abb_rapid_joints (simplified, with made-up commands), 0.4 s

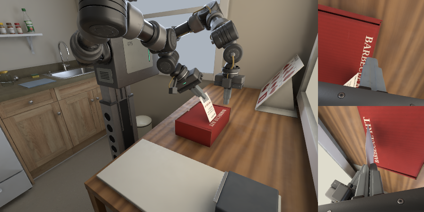R joints 110 26 -112 129 -46 -30 90, 513 -54 183, 51 45 -73, -83 4 -56, 0. L joints 112 -2 -125 75 -60 30 76, 588 46 137, 0 0 -100, 100 -5 0, 0. Torso joints 748. Base. Camera 733 -659 431, -54 73 -42, 81 58 -5
T_ROB_R: MoveAbsJ [110.4,25.8,-111.7,129.0,-45.6,-30.0,89.8], v10, fine, tool0;
T_ROB_R: g_MoveTo 0.2;
T_ROB_L: MoveAbsJ [111.7,-2.3,-124.9,74.8,-60.2,30.1,75.6], v10, fine, tool0;
T_ROB_L: g_MoveTo 0.0;
Set_torso [748.4];
Set_base [0.0,0.0,0.0];

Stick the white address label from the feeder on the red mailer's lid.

T_ROB_R: MoveAbsJ [105.1,18.1,-114.9,132.0,-46.6,-41.6,96.6], v200, fine, tool0;
T_ROB_R: g_MoveTo 0.0;
T_ROB_L: MoveAbsJ [111.7,-2.3,-124.9,74.7,-60.2,30.2,75.6], v10, fine, tool0;
T_ROB_L: g_MoveTo 0.2;
Set_base [0.1,0.0,0.0];
